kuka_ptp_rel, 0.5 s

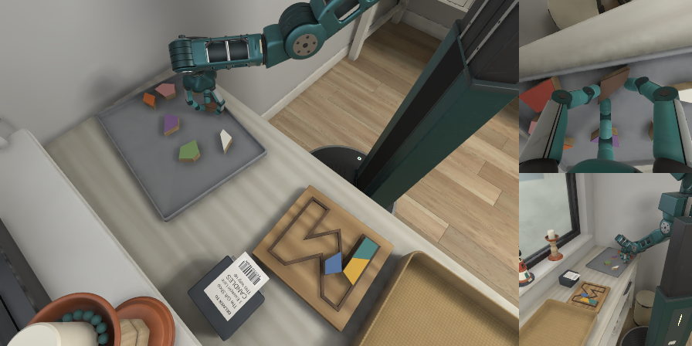R joints -18 41 49 -39 -96 -83, 576 90 31, 0 1 -100, -15 99 1, 31, tips 0 -18 153, 35 20 153, -11 7 151. Torso joints 700. Base. Camera 308 640 677, 8 -47 -88, -98 -18 0

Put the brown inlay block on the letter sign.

PTP_REL {A1 -0.97, A2 -0.75, A3 8.20, A4 -0.60, A5 -6.84, A6 -2.50}
GRIP(16.1)
